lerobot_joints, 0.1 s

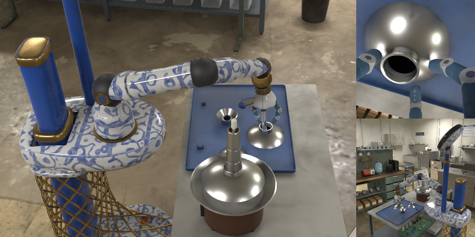R joints 12 70 56 81 -70 60 -21, 608 180 831, 13 -4 -99, 16 99 -2, 62, tips 0 -59 147, 25 15 147, -24 14 147. Torso joints 558. Base. Camera 480 -1330 2123, -11 76 -64, 99 9 -6
{"j1.pos": 11.6, "j2.pos": 69.6, "j3.pos": 55.6, "j4.pos": 81.1, "j5.pos": -69.9, "j6.pos": 59.8, "j7.pos": -20.9, "grip.pos": 44, "thumb_x.pos": 0.0, "thumb_y.pos": -59.5, "thumb_z.pos": 146.9, "index_x.pos": 25.4, "index_y.pos": 14.6, "index_z.pos": 146.7, "middle_x.pos": -24.3, "middle_y.pos": 14.0, "middle_z.pos": 146.7, "t1.pos": 558.2, "forward.pos": 0.0, "left.pos": 0.0, "turn_left.pos": 0.0}

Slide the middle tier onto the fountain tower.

{"j1.pos": 11.6, "j2.pos": 69.6, "j3.pos": 55.6, "j4.pos": 81.1, "j5.pos": -69.9, "j6.pos": 59.8, "j7.pos": -20.9, "grip.pos": 39, "thumb_x.pos": 0.0, "thumb_y.pos": -59.6, "thumb_z.pos": 146.9, "index_x.pos": 20.4, "index_y.pos": 11.6, "index_z.pos": 146.7, "middle_x.pos": -19.3, "middle_y.pos": 11.0, "middle_z.pos": 146.7, "t1.pos": 558.2, "forward.pos": 0.2, "left.pos": -0.1, "turn_left.pos": 0.0}
